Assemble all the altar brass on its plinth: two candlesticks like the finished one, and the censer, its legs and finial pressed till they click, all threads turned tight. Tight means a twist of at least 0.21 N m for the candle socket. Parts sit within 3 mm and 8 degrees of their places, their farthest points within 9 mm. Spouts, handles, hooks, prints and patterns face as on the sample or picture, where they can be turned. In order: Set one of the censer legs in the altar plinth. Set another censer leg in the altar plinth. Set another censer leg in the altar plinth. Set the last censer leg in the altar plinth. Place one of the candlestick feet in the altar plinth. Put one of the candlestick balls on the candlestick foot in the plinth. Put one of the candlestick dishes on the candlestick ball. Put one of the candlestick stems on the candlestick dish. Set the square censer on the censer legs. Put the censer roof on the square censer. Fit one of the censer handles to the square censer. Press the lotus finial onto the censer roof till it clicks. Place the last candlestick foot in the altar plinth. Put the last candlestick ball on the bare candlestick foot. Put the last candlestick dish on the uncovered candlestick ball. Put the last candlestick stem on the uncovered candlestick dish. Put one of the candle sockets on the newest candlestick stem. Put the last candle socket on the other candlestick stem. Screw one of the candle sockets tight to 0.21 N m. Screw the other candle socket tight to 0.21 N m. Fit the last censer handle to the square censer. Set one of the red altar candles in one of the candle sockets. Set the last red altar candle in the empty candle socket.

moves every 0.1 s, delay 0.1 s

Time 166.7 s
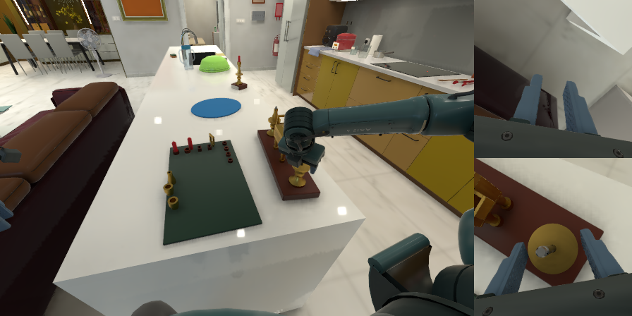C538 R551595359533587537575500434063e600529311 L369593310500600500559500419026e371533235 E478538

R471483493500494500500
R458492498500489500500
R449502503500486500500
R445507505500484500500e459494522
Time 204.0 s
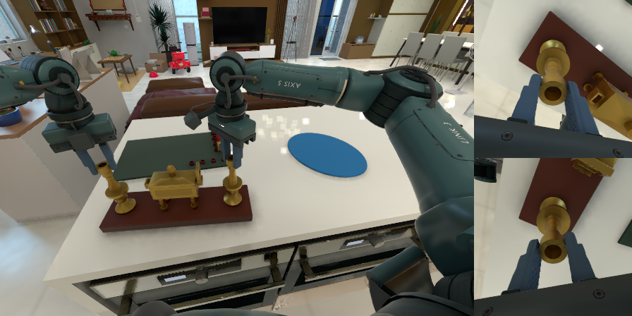C538 R498577341501600500457501590029e570531327 L419576335500600500598500519029e392523265 E478538

R500503500501554501500 L500503500499554501500
R500503500501554501500e501495499 L500503500499554501500
R500503500501553501500 L500503500499554501500
R500503500501554500500 L500503500499555501500
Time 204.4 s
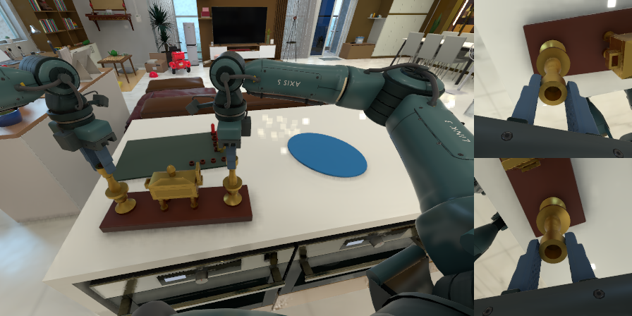C538 R498578341501600499523501597029e570529327 L419576335500600500588500453029e392525265 E478538

R500503500501551500500 L500503500500552501500
R500503500501540500500 L500503500500540501500
R501503500501527500500 L500503500500527501500
R501503500501520500500 L500503500500520501500
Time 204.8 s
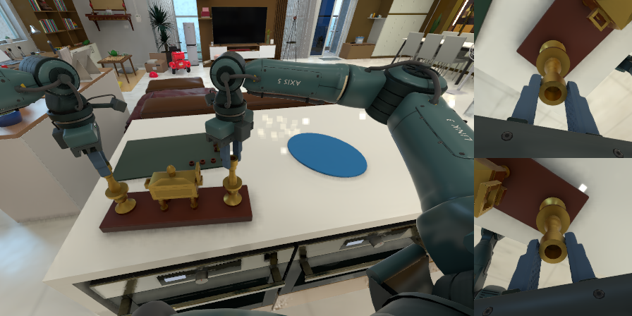C538 R498578341500600498572501569029e570529327 L419576335500600500548500412029e392527265 E478538

R500503500501518500500 L500503500500518501500
R500503500501518500500 L500503500500518501500
R500503500501520500500e501496499 L499503500500521501500
R501503500501532500500 L500503500500533501500
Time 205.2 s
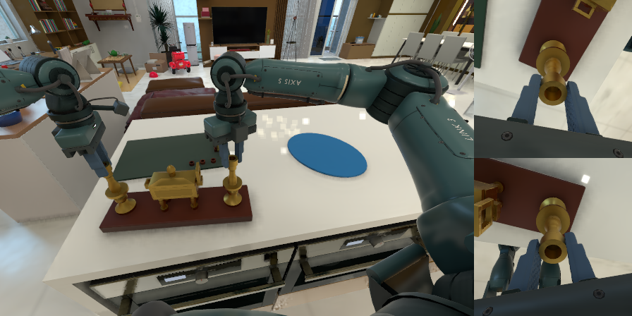C538 R498578341500600498588501547029e570528327 L419577335500600500522500402029e391527265 E478538

R501504500501545500500 L500503500500546501500
R501504500502553500500 L499503500500553501500e499501499
R501504500501554500500 L499503500500554501500
R501504500501554500500 L499503500500554501500
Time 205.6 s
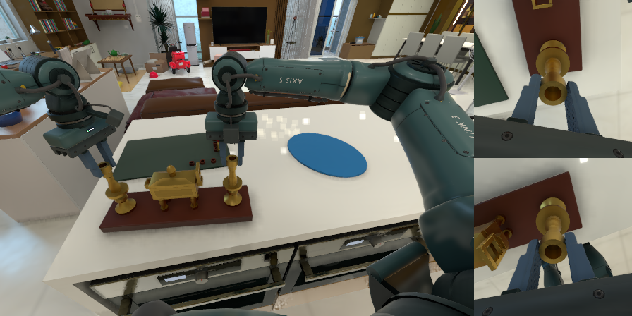C538 R498578341499600498598500479029e571527326 L419577335500600500454500411029e391528265 E478538

R501504500501553500500e501493498 L499503500500554501500
R501504500501554500500 L499503500500554501500
R501504500501554500500 L499503500500554501500
R501504500501554499500 L499503500500554500500
